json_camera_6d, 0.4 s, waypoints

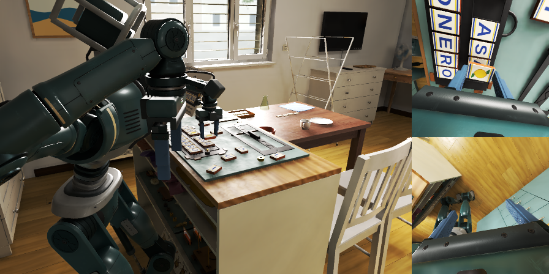R -65 38 536, 1 93 36, -8 35 -93, 110. L 14 -11 1298, 0 93 36, 92 -14 37, 55. Base. Camera 522, 0 -93 -36
{"right": {"position": [-0.065, 0.038, 0.536], "rotation": [0.997, 0.022, -0.073, -0.076, 0.354, -0.932], "gripper": 0.110}, "left": {"position": [0.014, -0.011, 1.298], "rotation": [-0.397, -0.326, 0.858, 0.918, -0.142, 0.371], "gripper": 0.055}, "base": [0.000, 0.000, 0.000]}

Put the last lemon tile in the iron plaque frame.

{"right": {"position": [-0.065, 0.038, 0.536], "rotation": [0.997, 0.022, -0.073, -0.076, 0.355, -0.932], "gripper": 0.110}, "left": {"position": [0.026, 0.021, 1.271], "rotation": [-0.445, -0.312, 0.840, 0.896, -0.164, 0.413], "gripper": 0.049}, "base": [0.000, 0.000, 0.000]}
